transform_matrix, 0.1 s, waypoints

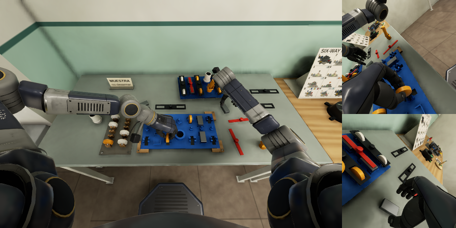R 562 -316 899, 0 0 -100, 26 -97 -1, 55, tips 15 12 124, 22 82 126, 4 81 125, -12 82 122, -28 84 110. L 355 15 910, 0 -6 -100, 3 100 -6, 9, tips 15 -34 124, 22 -57 126, 5 -58 126, -13 -51 121, -28 -53 109. Base. Head 0 55. Camera 106 0 1445, 57 0 -82, 0 -100 0
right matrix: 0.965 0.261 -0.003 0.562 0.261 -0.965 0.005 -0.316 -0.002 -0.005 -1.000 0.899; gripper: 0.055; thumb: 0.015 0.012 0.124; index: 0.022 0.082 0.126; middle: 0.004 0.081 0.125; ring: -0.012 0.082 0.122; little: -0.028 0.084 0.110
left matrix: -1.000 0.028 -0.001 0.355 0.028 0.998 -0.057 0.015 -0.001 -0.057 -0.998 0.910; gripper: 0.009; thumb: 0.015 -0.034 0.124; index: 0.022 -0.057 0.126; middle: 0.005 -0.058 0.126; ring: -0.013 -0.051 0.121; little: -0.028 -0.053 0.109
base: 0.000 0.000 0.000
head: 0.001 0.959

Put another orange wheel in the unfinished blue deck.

right matrix: 0.965 0.261 -0.003 0.562 0.261 -0.965 0.005 -0.316 -0.002 -0.005 -1.000 0.898; thumb: 0.015 0.011 0.124; index: 0.021 0.082 0.125
left matrix: -1.000 0.028 -0.001 0.355 0.028 0.998 -0.056 0.015 -0.001 -0.056 -0.998 0.902; gripper: 0.000; thumb: 0.017 -0.054 0.117; index: 0.020 -0.044 0.121; middle: 0.004 -0.051 0.123; ring: -0.013 -0.052 0.121; little: -0.028 -0.054 0.109
head: 0.000 0.958
